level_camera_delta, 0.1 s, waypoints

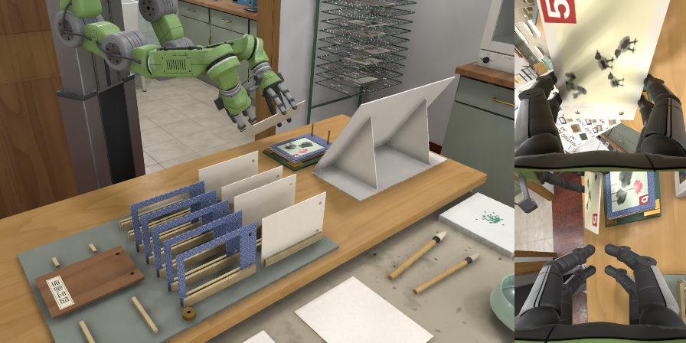R -34 491 1186, 19 80 56, 54 39 -75, 13, tips 18 -15 146, 18 14 147, -18 14 146, -18 -15 147. L 101 528 1323, 47 69 -55, -4 64 77, 119, tips 18 68 147, 18 -67 148, -18 -67 148, -18 68 148. Base. Camera 651, 1 49 87, 100 -2 0

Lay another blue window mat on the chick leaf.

R471500444487498502501t500500500i500500500m500500500r500500500 L514505485517486523485t500482503i500529504m500529504r500471504 B501501500
